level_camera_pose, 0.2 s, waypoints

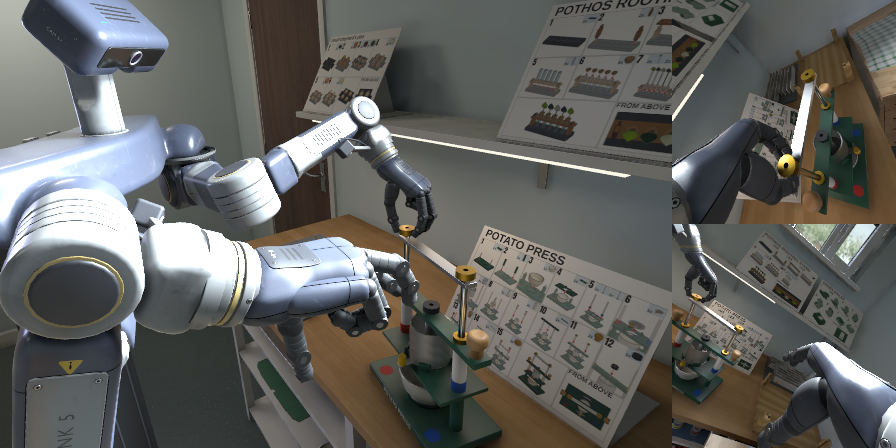R 3 235 329, 35 90 26, 81 -43 39, 96, tips 15 -12 123, 24 105 124, 7 106 126, -10 40 66, -21 39 60. L 124 319 773, -1 100 0, -85 -1 53, 27, tips 16 -26 124, 24 -67 125, 7 -68 125, -9 -41 58, -21 -40 52. Base. Camera 675, -2 37 93, 100 6 0
R501559332535590526581457539096t500500500i500500500m500500500r500500500l500500500 L531580443499600500415499553027t500500500i500500500m500500500r500500500l500500500 B500500500

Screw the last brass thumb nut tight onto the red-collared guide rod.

R501559332534590527582457538096r500500499 L531580443499600500405499469026t499499499i499500500m499501500r499501508l500501507
